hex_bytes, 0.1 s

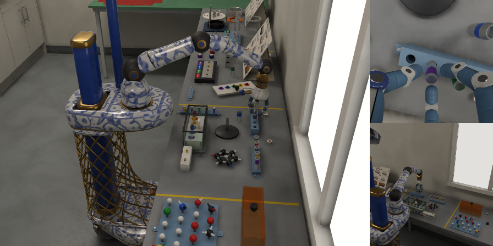R 337 1077 1713, -10 99 -4, 36 8 93, 28, tips 0 -22 147, 19 11 147, -19 11 146. Base. Camera 1173, -1 55 83, 100 1 0

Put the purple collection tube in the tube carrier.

800800800800800800DC28008208007E17ED8008137F3800800800800
